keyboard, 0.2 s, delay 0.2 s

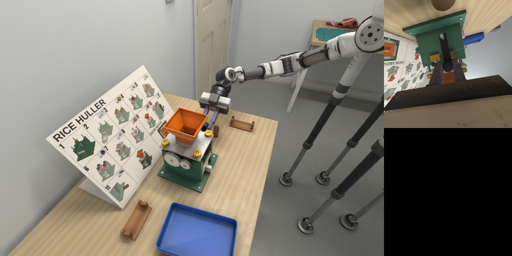R 38 496 526, -40 41 -82, 90 0 -43, 23. Base. Camera 614, -2 69 72, 100 2 0

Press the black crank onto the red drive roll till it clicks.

> f2 x23
